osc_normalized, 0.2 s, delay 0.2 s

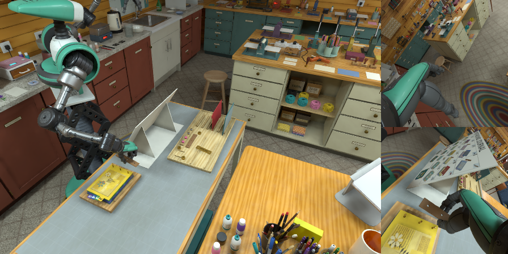R 59 -581 120, -2 3 -100, 90 43 0, 21, tips 15 27 125, 23 64 125, 6 63 125, -11 42 56, -22 42 51. L 507 227 584, 0 0 -100, -100 0 0, 96, tips 15 12 123, 21 -106 124, 4 -106 125, -13 -107 122, -28 -104 102. Base. Camera -175 -1449 977, 45 65 -61, 83 -56 1

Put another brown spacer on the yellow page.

[-0.011, 0.014, -0.008, -0.004, -0.007, 0.015, 0.86, 0.000, 0.000, 0.000, 0.000, 0.000, 0.000, 0.000, 0.000, 0.000, 0.000, 0.000, 0.000, 0.000, 0.000, 0.000, 0.000, 0.000, 0.000, 0.000, 0.000, 0.000, -1.00, 0.000, 0.000, 0.000, 0.000, 0.000, 0.000, 0.000, 0.000, 0.000, 0.000, 0.000, 0.000, 0.000, 0.000, 0.000, 0.000, 0.000, 0.000]
